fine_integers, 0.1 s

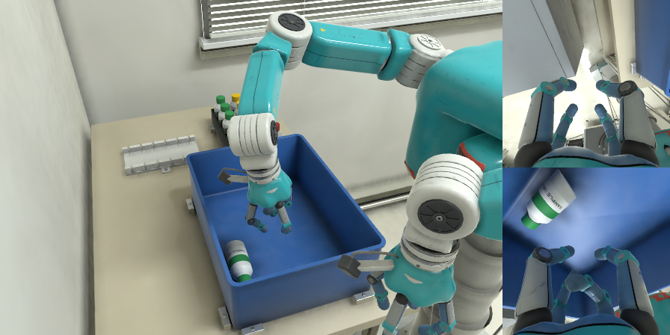R 484 -180 126, -23 6 -97, -97 11 23, 1, tips 0 -32 123, 25 0 123, 0 -17 79, -25 0 123. L 482 123 200, -1 1 -100, 27 -96 -1, 43, tips 0 28 123, 28 0 123, 0 -28 123, -28 0 123. Base. Camera 818 296 693, -40 -69 -60, -86 50 -1
48353,-17951,12624,19846,-22426,-2967,113,0,-3156,12319,2504,0,12308,0,-1703,7940,-2522,0,12342,48222,12295,20021,-31016,-4286,179,4273,0,2812,12302,2775,0,12308,0,-2801,12330,-2814,0,12296,0,0,0

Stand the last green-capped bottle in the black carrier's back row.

48904,-18031,11882,23033,-20575,-1551,140,0,-3159,12354,2580,0,12386,0,-1691,7941,-2532,0,12337,48214,12290,20024,-31016,-4286,176,4231,0,2794,12297,2809,0,12301,0,-2812,12327,-2801,0,12306,-1,-2,-1
